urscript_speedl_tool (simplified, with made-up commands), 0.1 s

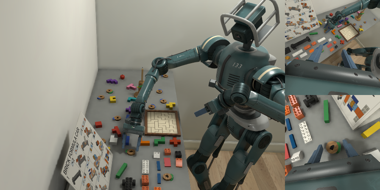R -27 1102 1353, -15 79 -59, -97 0 25, 65. L 276 741 1163, -49 71 51, 72 0 70, 62. Base. Camera 1135, 2 50 87, 100 -3 0

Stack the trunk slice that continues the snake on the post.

right: speedl(in_tool([-0.033, 0.002, 0.036, 0.00, 0.00, 0.00]), a=5)
right: rq_move(104)
left: speedl(in_tool([0.000, 0.000, 0.000, 0.00, 0.00, 0.00]), a=5)
left: rq_move(112)
set_base([0.000, 0.000, 0.00])
